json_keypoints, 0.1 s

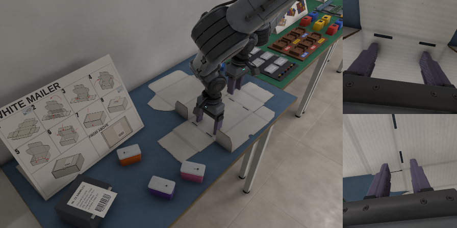R 165 -80 863, 0 1 -100, 71 70 0, 38. L 276 92 815, 0 0 -100, 71 -71 0, 80. Base. Camera 372 843 1563, 4 -73 -68, -100 -6 0
{"right": {"points": [164.8, -80.2, 982.5, 144.1, -100.1, 862.4, 185.4, -59.2, 862.6]}, "left": {"points": [276.6, 92.3, 934.7, 311.3, 56.6, 814.7, 241.0, 127.2, 814.7]}, "base": [0.0, 0.0, 0.000]}

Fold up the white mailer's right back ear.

{"right": {"points": [157.3, -120.7, 988.1, 148.3, -129.6, 868.1, 166.3, -111.7, 868.1]}, "left": {"points": [276.4, 93.0, 922.8, 311.6, 57.5, 802.8, 240.7, 128.2, 802.8]}, "base": [0.0, -0.1, 0.000]}
